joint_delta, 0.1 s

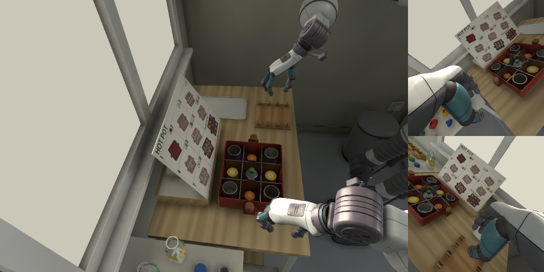R joints 96 54 -93 135 39 -72 73, 555 -97 214, 0 1 -100, 96 27 0, 44, tips 21 26 153, 33 90 154, 9 90 154. L joints 5 58 23 118 65 -72 -2, 548 512 215, 0 0 -100, -97 25 0, 44, tips 21 -26 153, 33 -90 155, 9 -91 154. Torso joints 506. Base. Camera 654 819 928, 18 -64 -74, -98 -18 -9

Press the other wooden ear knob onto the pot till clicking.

done
